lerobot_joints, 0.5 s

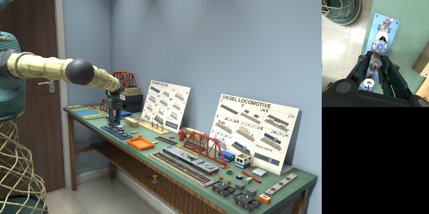R joints 143 89 21 122 83 77 138, 510 -511 67, -3 1 -100, 97 -25 -3, 28. Torso joints 676. Base. Camera -559 -1681 529, 78 59 -22, 61 -79 3
{"j1.pos": 142.9, "j2.pos": 89.2, "j3.pos": 21.0, "j4.pos": 122.4, "j5.pos": 83.1, "j6.pos": 76.9, "j7.pos": 138.1, "grip.pos": 25, "t1.pos": 675.6, "forward.pos": 0.0, "left.pos": 0.0, "turn_left.pos": 0.0}

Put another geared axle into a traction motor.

{"j1.pos": 142.5, "j2.pos": 88.5, "j3.pos": 20.7, "j4.pos": 122.2, "j5.pos": 83.3, "j6.pos": 76.2, "j7.pos": 138.3, "grip.pos": 34, "t1.pos": 675.7, "forward.pos": 0.1, "left.pos": 0.0, "turn_left.pos": 0.0}
